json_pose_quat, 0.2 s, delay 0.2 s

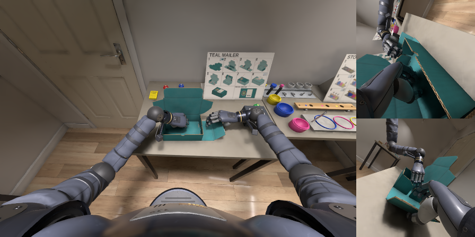R 502 -198 33, 3 56 -83, 5 83 56, 51, tips 15 14 124, 21 79 126, 4 80 125, -12 80 122, -27 82 109. L 515 -8 20, 42 -1 -91, 5 100 1, 26, tips 15 -26 124, 21 -67 124, 4 -67 126, -13 -68 122, -27 -69 109. Base. Head 0 53. Camera 122 1 606, 61 0 -80, 0 -100 0
{"right": {"position": [0.502, -0.198, 0.033], "rotation": [0.008, 0.029, 0.956, 0.291], "gripper": 0.051, "thumb": [0.015, 0.014, 0.124], "index": [0.021, 0.079, 0.126], "middle": [0.004, 0.080, 0.125], "ring": [-0.012, 0.080, 0.122], "little": [-0.027, 0.082, 0.109]}, "left": {"position": [0.515, -0.008, 0.020], "rotation": [0.214, 0.024, 0.976, -0.002], "gripper": 0.026, "thumb": [0.015, -0.026, 0.124], "index": [0.021, -0.067, 0.124], "middle": [0.004, -0.067, 0.126], "ring": [-0.013, -0.068, 0.122], "little": [-0.027, -0.069, 0.109]}, "base": [0.000, 0.000, 0.000], "head": [0.000, 0.921]}

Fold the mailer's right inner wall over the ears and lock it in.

{"right": {"position": [0.503, -0.170, 0.078], "rotation": [0.008, 0.032, 0.945, 0.327], "gripper": 0.040, "thumb": [0.015, 0.016, 0.124], "index": [0.021, 0.080, 0.125]}, "left": {"position": [0.514, -0.008, 0.010], "rotation": [0.211, 0.025, 0.977, 0.006], "gripper": 0.033, "thumb": [0.015, -0.027, 0.125], "index": [0.023, -0.081, 0.127], "middle": [0.004, -0.068, 0.126]}, "head": [0.001, 0.920]}
